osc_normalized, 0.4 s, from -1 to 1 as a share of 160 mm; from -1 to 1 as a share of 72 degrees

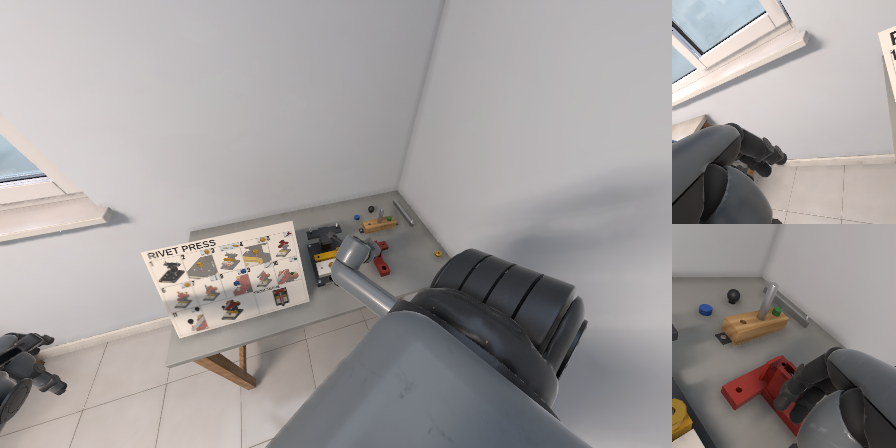R 377 -444 879, 20 0 -98, -6 -100 -1, 45, tips 16 16 124, 26 78 125, 6 78 125, -13 40 67. L 557 267 1057, 1 -2 -100, -98 -18 0, 96, tips 17 13 122, 29 -106 123, 6 -107 125, -18 -107 121. Base. Head -44 47. Camera 107 -56 1548, 49 -48 -73, -70 -71 0

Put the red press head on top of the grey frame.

[0.008, -0.396, 0.039, -0.004, -0.007, -0.216, 0.06, 0.000, 0.000, 0.000, 0.000, 0.000, 0.000, 0.000, 0.000, 0.000, 0.000, 0.000, 0.000, 0.000, 0.000, 0.000, 0.000, 0.000, 0.000, -1.00, 0.000, 0.000, 0.000, 0.000, 0.000, 0.000, 0.000, 0.000, 0.000, 0.000, 0.000, 0.000, 0.000, 0.000, 0.000, 0.000, 0.000]
